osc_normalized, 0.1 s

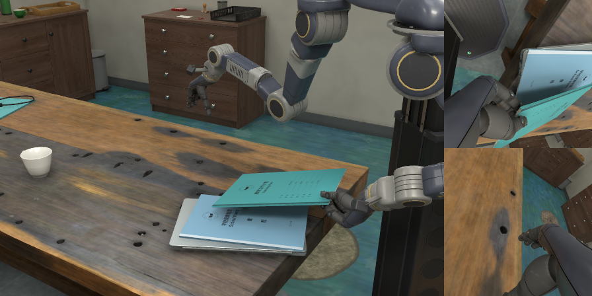R 299 -720 124, 0 0 -100, 42 -91 0, 96, tips 15 -12 123, 21 106 124, 4 106 125, -13 107 122, -28 104 102. L 129 -12 128, 36 -93 0, 0 0 100, 0, tips 16 -41 124, 21 -55 126, 4 -53 125, -12 -53 121, -28 -51 109. Camera 577 923 698, -20 -90 -40, -98 22 -1

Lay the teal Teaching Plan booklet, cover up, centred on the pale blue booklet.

[0.000, 0.000, 0.000, 0.000, 0.000, 0.000, -1.00, 0.000, 0.000, 0.000, 0.000, 0.000, 0.000, 0.000, 0.000, 0.000, 0.000, 0.000, 0.000, 0.000, 0.000, 0.000, 0.057, 0.045, -0.067, 0.021, 0.016, 0.061, 1.00, 0.000, 0.000, 0.000, 0.000, 0.000, 0.000, 0.000, 0.000, 0.000, -0.001, 0.007, -0.002, 0.000, 0.000, 0.000]
